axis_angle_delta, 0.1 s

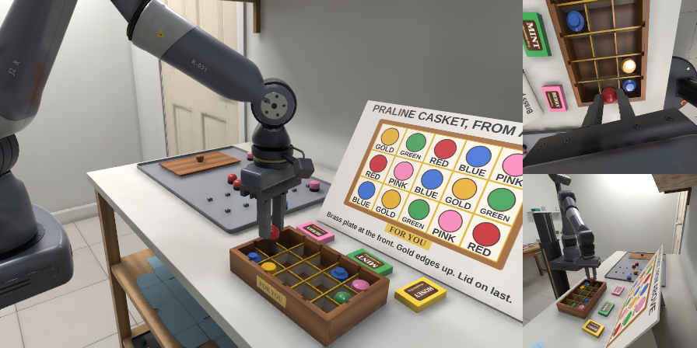R 427 -343 78, 0 0 -100, -100 -10 0, 27. Base. Camera 9 -754 393, 65 68 -34, 72 -69 1

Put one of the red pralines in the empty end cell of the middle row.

position: 0.0 -0.1 -2.1; rotation: 0.80 0.60 -0.06 0.1; gripper: 2.3
base: 0.0 0.0 0.0
